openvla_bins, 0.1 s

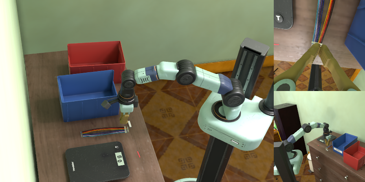R -52 113 1801, -10 69 71, -13 -72 68, 0. Camera 2385, 7 -69 -72

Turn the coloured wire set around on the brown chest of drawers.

120 133 130 127 123 132 3
